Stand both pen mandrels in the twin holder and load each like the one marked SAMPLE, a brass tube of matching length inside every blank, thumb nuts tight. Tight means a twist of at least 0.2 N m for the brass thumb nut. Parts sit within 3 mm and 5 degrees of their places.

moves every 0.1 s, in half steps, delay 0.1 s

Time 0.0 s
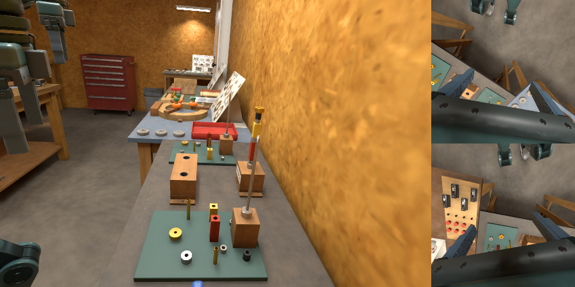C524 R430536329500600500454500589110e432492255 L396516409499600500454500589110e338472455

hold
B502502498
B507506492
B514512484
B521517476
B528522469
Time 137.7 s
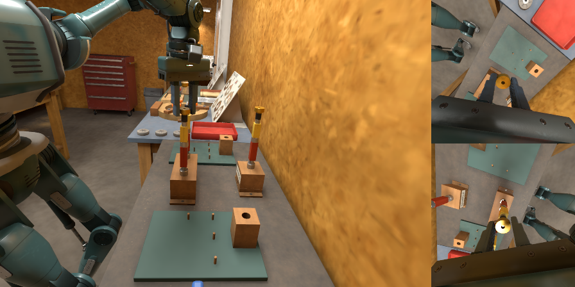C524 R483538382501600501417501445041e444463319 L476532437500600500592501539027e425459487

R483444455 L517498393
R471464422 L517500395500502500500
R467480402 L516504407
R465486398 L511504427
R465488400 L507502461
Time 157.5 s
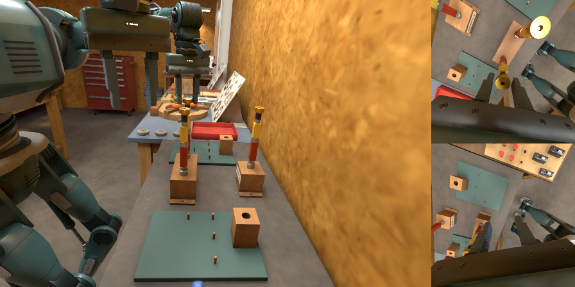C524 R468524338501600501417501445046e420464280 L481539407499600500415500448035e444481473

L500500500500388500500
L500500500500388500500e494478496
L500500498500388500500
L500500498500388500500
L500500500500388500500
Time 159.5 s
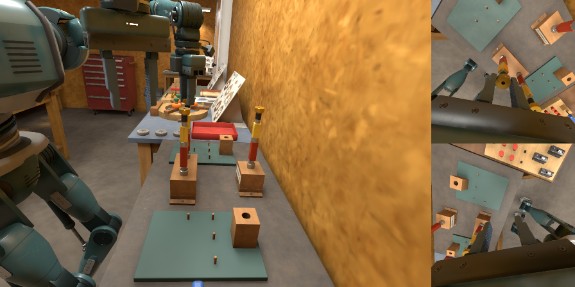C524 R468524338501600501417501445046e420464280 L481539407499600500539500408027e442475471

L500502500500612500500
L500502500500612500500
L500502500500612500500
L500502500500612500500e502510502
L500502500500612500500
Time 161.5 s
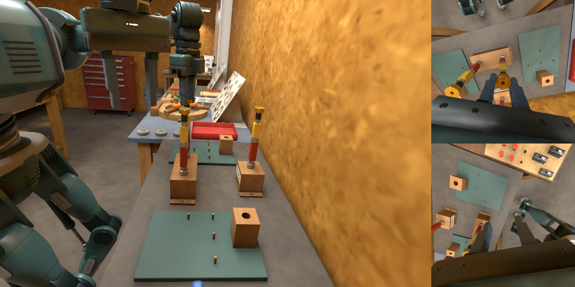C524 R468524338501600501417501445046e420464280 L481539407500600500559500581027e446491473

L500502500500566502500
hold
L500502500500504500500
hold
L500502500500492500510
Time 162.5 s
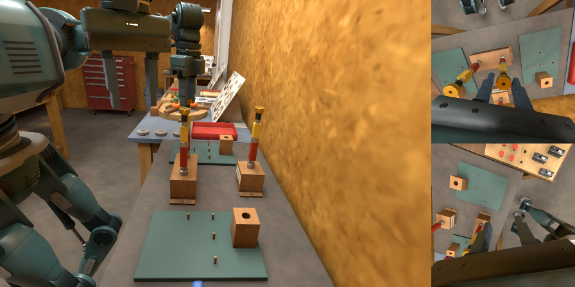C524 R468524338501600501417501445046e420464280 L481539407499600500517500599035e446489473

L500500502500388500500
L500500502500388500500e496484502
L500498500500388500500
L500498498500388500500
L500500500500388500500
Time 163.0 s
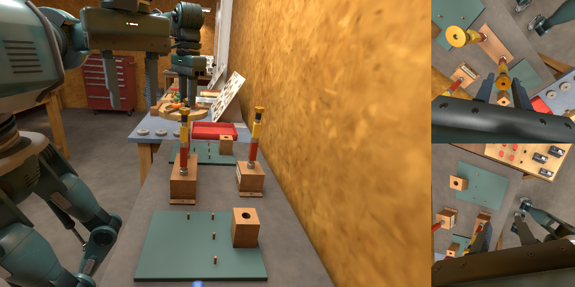C524 R468524338501600501417501445046e420464280 L481539407499600500424499565035e445486473

L500502500500386500500
L500500500500388500500
L500498500500388498500e494480500
L500500500500388498500
L500500500500390500500
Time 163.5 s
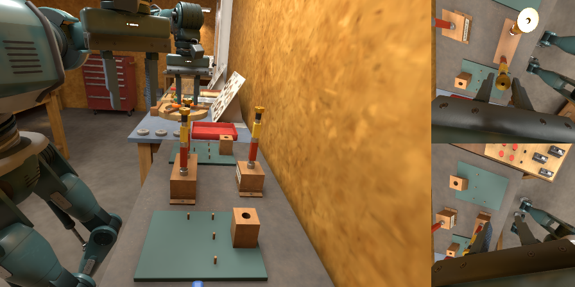C524 R468524338501600501417501445046e420464280 L481539407500600500406500467035e444482473

L500500500500388502500
L500500500500386500500
L500500500500388500500e494480498
L500500500500388500500
L500500500500388500500
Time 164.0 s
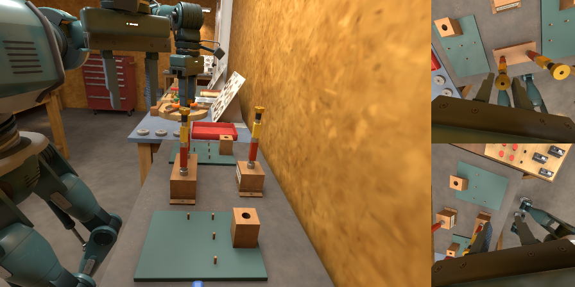C524 R468524338501600501417501445046e420464280 L481539407499600500481500402035e443478472

L500500500500388500500
L500500500500388500500
L500500500500388500500e493476490
L500500498500388500500
L500498500500388500500
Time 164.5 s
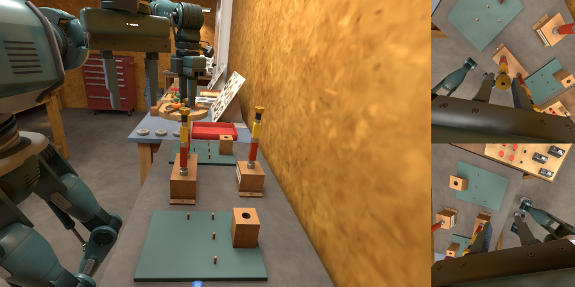C524 R468524338501600501417501445046e420464280 L481539407499600500576500435035e442473470

L500498500500390500500
L500500500500390500500
L500500500500402500486
L500500500500480500500
L500500500500564500500
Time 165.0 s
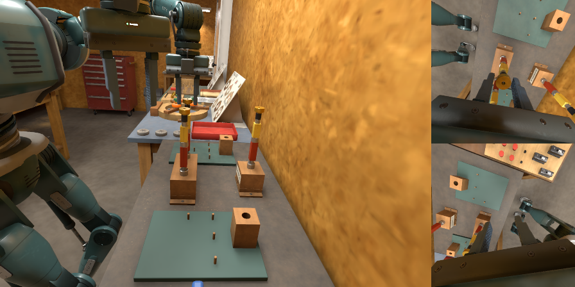C524 R468524338501600501417501445046e420464280 L481539407499600500600501504027e440469469

L500500500500604500500
L500500500500612500500
L500500500500614500500
L500500500500614500500e504516506
L500500500500612500500
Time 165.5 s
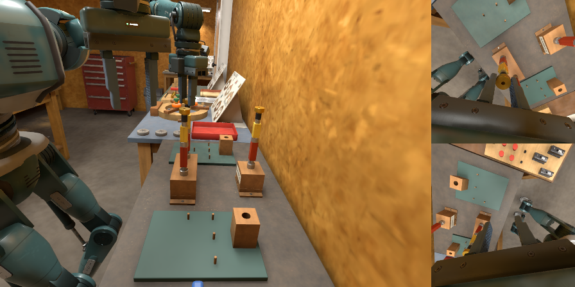C524 R468524338501600501417501445046e420464280 L481539407499600500557500418027e442475471

L500500500500612500500
L500502500500612500500
L500502500500612500500
L500502500500612500500
L500502500500612500500
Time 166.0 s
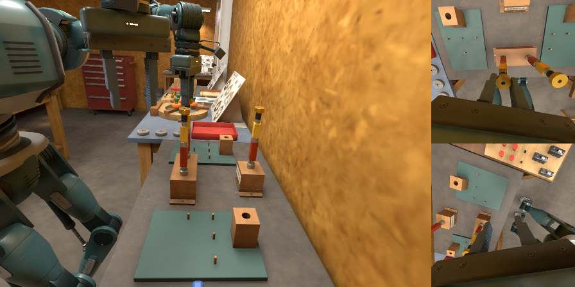C524 R468524338501600501417501445046e420464280 L481539407499600500457500409027e444480472

L500502500500612500500e502510504
L500502500500612500500
L500502500500612500500
L500502500500612500500
L500502500500612500500
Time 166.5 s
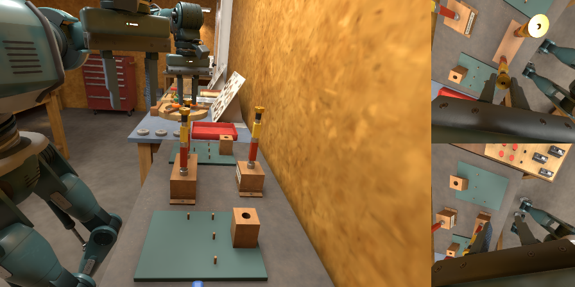C524 R468524338501600501417501445046e420464280 L481539407499600500400499491027e445484473

L500502500500612500500
L500502500500612500500
L500502500500612500500
L500502500500612500500e502508500
L500502500500612500500
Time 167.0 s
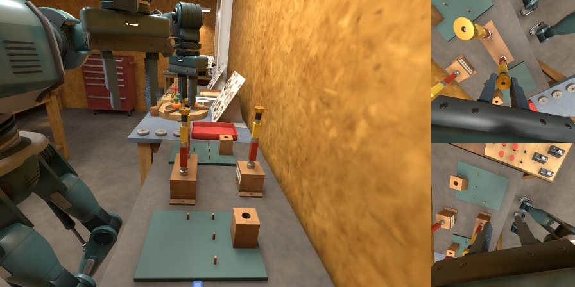C524 R468524338501600501417501445046e420464280 L481539407500600500442500582027e445487473

L500502500500612500500
L500502500500612500500
L500502500500612500500
L500502500500612500500
L500502500500612500500e502504498
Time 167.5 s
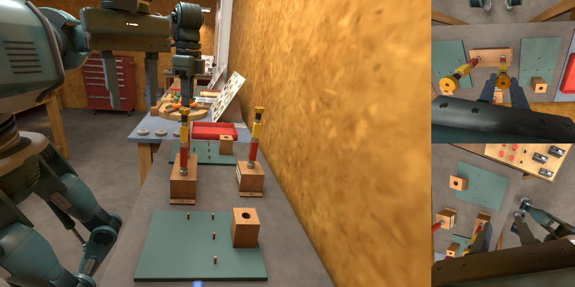C524 R468524338501600501417501445046e420464280 L481539407500600500541500591027e446490473

L500502500500604500500
L500502500500564500500
L500502500500524500500
hold
hold
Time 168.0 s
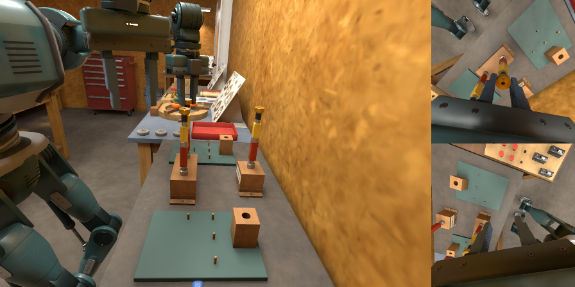C524 R468524338501600501417501445046e420464280 L481539407500600500580501560027e446491473

L500502500500454500510
L500502500500408500509
L500500500500388500500
L500498500498388500500
L500500500498388500500e498486500
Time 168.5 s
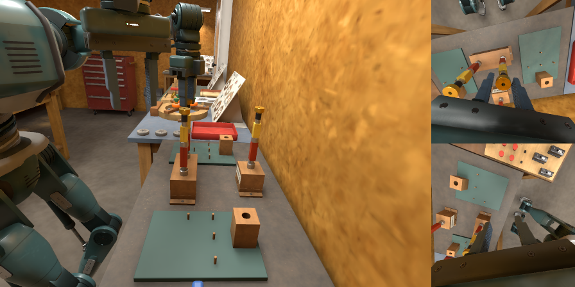C524 R468524338501600501417501445046e420464280 L481539407500600500518500598036e446490474

L500500500500390500500
L500500500500388500500
L500500500500388500500
L500500500500388500500
L500498500498390500500e496484500
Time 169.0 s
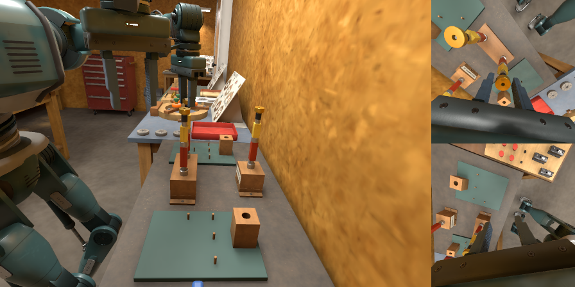C524 R468524338501600501417501445046e420464280 L481540407499600500424500566036e445487473

L500498500498388500500
L500500500500388500500
L500500500500390500500
L500500500500390500500
L500500500500388500500
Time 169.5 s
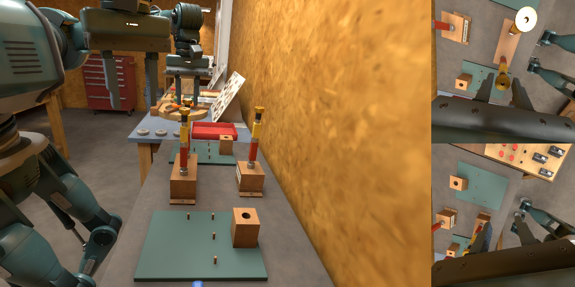C524 R468524338501600501417501445046e420464280 L481539407500600500405499468036e444483473

L500500500500388500500e496482496
L500500500500388500500
L500500500498390500500
L502500500498390500500
L500500500500388502500e496480494
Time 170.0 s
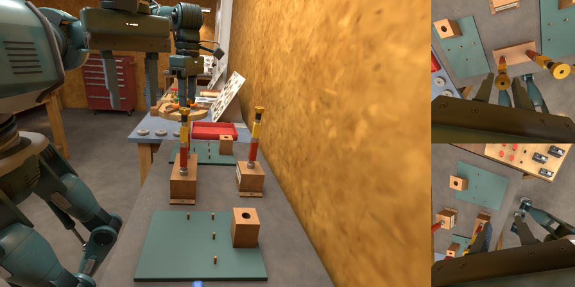C524 R468524338501600501417501445046e420464280 L481539407499600499479499402036e443480473

L500500500500388502500
L500500500500404500464
L500500500500476500500
L500500500500556500500
L500500500500594500500
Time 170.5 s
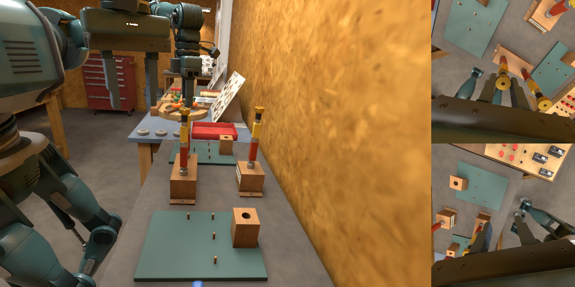C524 R468524338501600501417501445046e420464280 L481539407499600499519499402027e443478472

L500500500500600500500
L500500500500600498500
L500500500500600498500
L500500500500600500500e502510502
L500500500500600500500
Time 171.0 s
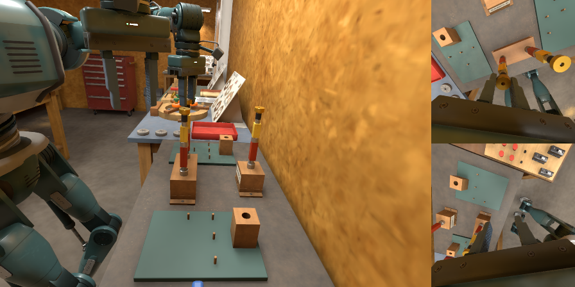C524 R468524338501600501417501445046e420464280 L481539407499600499433499426027e444482473

L500500500500600500500
L500500500500600500500
L500500500500602500500
L500500500500600500500
L500500500500598498500e500504502
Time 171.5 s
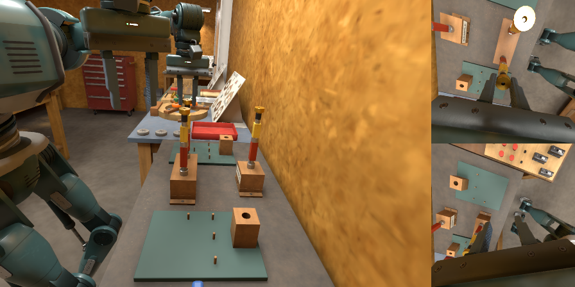C524 R468524338501600501417501445046e420464280 L481539407499600500400499510027e445485473

L500500500500600500500
L500500500500602500500
L500500500500596500500
L500500500498572500500
L500500500498548500500
